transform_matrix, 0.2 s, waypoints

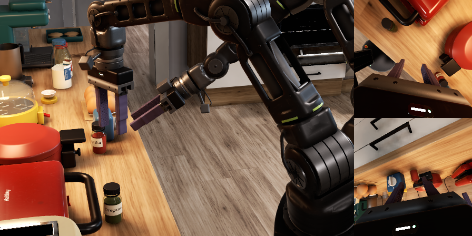R 637 -8 974, 67 47 -58, -56 83 3, 58. L 570 176 1044, -1 1 -100, 97 -22 -1, 54. Camera -235 1171 1595, 49 -78 -39, -85 -53 0
right matrix: -0.493 -0.557 0.668 0.637 -0.306 0.830 0.466 -0.008 -0.815 0.025 -0.579 0.974; gripper: 0.058
left matrix: 0.223 0.975 -0.008 0.570 0.975 -0.223 0.005 0.176 0.003 -0.009 -1.000 1.044; gripper: 0.054

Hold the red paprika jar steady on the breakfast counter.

right matrix: -0.412 -0.594 0.691 0.650 -0.300 0.804 0.513 0.002 -0.861 0.004 -0.509 0.966
left matrix: 0.290 0.957 0.002 0.579 0.957 -0.290 0.002 0.160 0.002 0.002 -1.000 1.037
